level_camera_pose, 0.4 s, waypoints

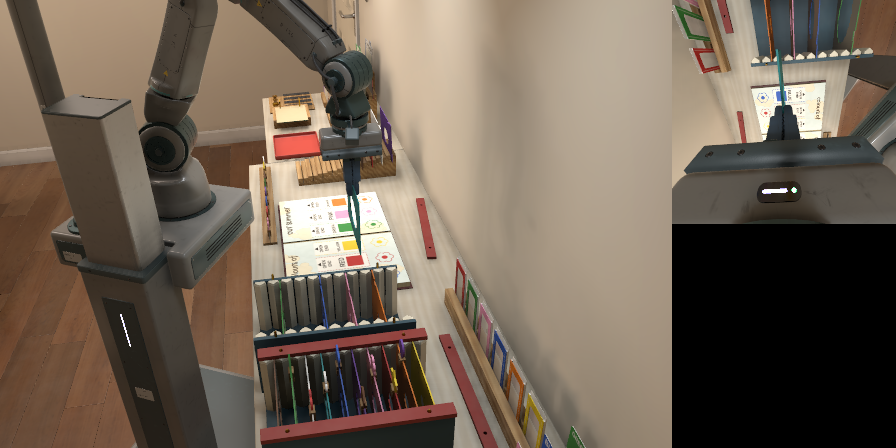R 2 564 1059, 0 100 0, -99 0 -13, 1. Base. Camera 847, -3 52 85, 100 5 0
R501641515500600500401500487001 B500500500

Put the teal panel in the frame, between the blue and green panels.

R480643480500600500401500487000
